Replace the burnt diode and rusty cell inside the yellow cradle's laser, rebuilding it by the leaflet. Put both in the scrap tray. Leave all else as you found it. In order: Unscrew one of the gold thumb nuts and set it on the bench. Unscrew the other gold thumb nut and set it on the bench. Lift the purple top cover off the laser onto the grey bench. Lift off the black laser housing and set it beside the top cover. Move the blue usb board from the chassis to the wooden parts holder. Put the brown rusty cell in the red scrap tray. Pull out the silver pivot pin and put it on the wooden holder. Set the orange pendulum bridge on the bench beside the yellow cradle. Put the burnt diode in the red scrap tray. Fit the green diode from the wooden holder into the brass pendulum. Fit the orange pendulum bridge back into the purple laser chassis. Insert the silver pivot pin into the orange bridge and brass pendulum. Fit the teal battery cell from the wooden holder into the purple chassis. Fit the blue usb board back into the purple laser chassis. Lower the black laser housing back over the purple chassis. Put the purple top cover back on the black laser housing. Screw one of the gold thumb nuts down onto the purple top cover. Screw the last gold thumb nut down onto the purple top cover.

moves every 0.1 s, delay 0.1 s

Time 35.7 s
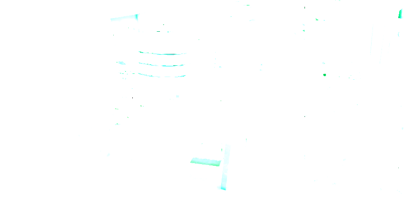C521 R576561526500600500578500562128e648505546 L483600436500600500597500476020e502528364

L501500500500500500510
L501500500500500500508
hold
hold
hold
hold
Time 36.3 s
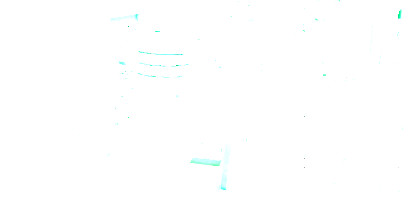C521 R576561526500600500578500562128e648505545 L483600436500600500597500476030e502528364

L500498500
L500494500
L501485501500503500500
L503475502500508500500e501491501
L506465503500517500500e499491503
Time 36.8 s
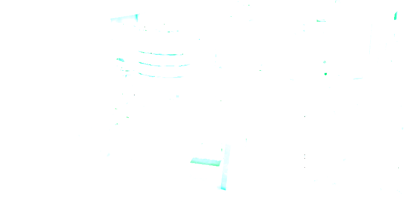C521 R576561526500600500578500562128e648505545 L483596437500600500597500475028e502528364

L510457505500528500500e499490504
L514457506499538500500
L517461507499545500500
L519472507499549499500
L518483508500550499500
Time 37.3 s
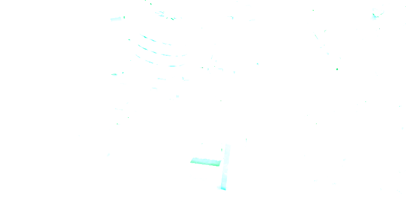C521 R576561526500600500578500562128e648505545 L489575439499600500566500425028e502522367

L518491508500550500500
L518494508500551500500e498494507
L519494508500551500500e499491507
L519494508500550500500
L518494508500550499500
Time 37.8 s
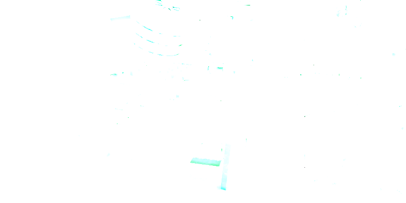C521 R576561526500600500578500562128e648505545 L500568444499600500475500403028e501518371

L518494508500550499500
L517495508500548500500
L516497507500544500500e498495508
L513500506500535499500e499495506
L509503504500523499500
